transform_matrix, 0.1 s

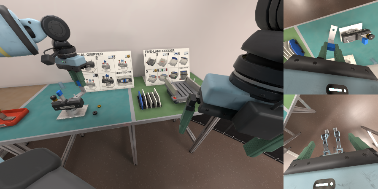R 359 -67 1085, 0 0 -100, 0 -100 0, 110. L 459 439 1044, 0 0 -100, -9 100 0, 22. Base. Camera 212 32 1270, 74 30 -61, 37 -93 0
right matrix: 1.000 -0.001 0.000 0.359 -0.001 -1.000 0.002 -0.067 0.000 -0.002 -1.000 1.085; gripper: 0.110
left matrix: -0.996 -0.089 -0.002 0.459 -0.089 0.996 -0.004 0.439 0.002 -0.004 -1.000 1.044; gripper: 0.022
base: 0.000 0.000 0.000

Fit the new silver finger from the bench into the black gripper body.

right matrix: 1.000 -0.002 0.000 0.359 -0.002 -1.000 0.001 -0.067 0.000 -0.001 -1.000 1.085
left matrix: -0.861 -0.509 0.000 0.450 -0.509 0.861 -0.005 0.462 0.002 -0.004 -1.000 1.054; gripper: 0.000
